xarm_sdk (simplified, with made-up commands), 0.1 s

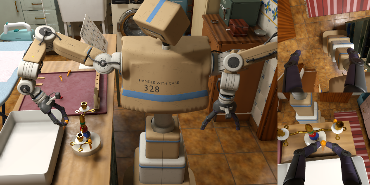R 194 -461 1009, 3 57 -82, 100 -6 0, 11, tips 0 -15 146, 0 12 146. L 260 227 1041, 0 0 -100, 0 -100 0, 126, tips 0 75 146, 0 -74 147. Base. Camera 1202 -83 1894, -81 -3 -58, -3 100 -1
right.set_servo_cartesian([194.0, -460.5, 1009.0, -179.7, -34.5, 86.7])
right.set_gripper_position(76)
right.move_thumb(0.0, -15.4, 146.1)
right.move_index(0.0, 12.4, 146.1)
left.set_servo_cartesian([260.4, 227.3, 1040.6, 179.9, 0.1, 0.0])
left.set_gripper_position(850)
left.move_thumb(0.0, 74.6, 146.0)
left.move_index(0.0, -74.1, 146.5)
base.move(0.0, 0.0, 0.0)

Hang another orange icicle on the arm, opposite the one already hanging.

right.set_servo_cartesian([219.9, -444.2, 1021.7, -180.1, -49.8, 78.5])
right.set_gripper_position(0)
right.move_thumb(0.0, -5.2, 142.2)
right.move_index(0.0, -2.6, 139.4)
left.set_servo_cartesian([260.4, 227.1, 1040.7, 179.8, 0.1, 0.0])
base.move(0.1, -0.2, 0.0)
